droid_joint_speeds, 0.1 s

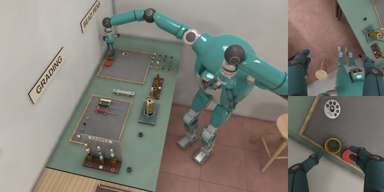R joints 65 101 -76 50 122 -75 -112, 358 -744 84, 1 2 -100, 27 96 2, 68, tips 0 -43 145, 12 42 146, -12 42 147. L joints 143 72 -80 87 -56 115 -36, 431 218 445, 0 0 -100, 0 -100 0, 126, tips 0 75 145, 12 -74 147, -12 -74 147. Torso joints 435. Base. Camera 1127 515 1222, -44 -49 -75, -76 65 2

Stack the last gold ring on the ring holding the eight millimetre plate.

[-0.14, -0.13, -0.01, -0.12, 0.06, 0.12, -0.03, 0.46, 0.000, 0.000, 0.000, 0.000, 0.000, 0.000, 0.000, 0.000, 0.000, -0.01, 0.00, 0.00, 0.01, 0.00, -0.01, 0.00, 0.00, 0.000, 0.000, 0.000, 0.000, 0.000, 0.000, 0.000, 0.000, 0.000, 0.002, 0.000, 0.000, 0.00]
